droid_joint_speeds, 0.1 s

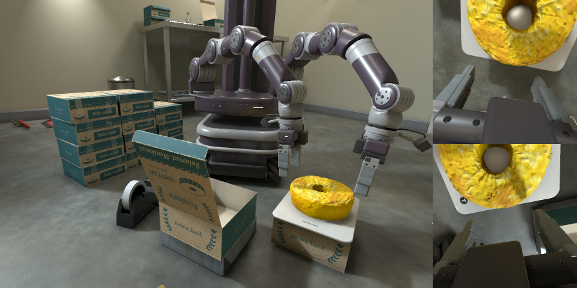R joints -40 62 5 63 3 44 -26, 473 174 209, 4 9 -100, 90 -44 0, 94. L joints 21 52 22 56 11 49 -144, 560 347 212, 7 -12 -99, -89 44 -12, 94. Torso joints 56. Camera 1167 50 496, -94 -14 -31, -16 99 2

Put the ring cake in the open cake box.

[0.01, 0.09, 0.00, -0.07, 0.00, -0.02, -0.02, 0.00, 0.00, 0.10, 0.00, -0.05, 0.01, -0.05, -0.01, 0.00, -0.002]
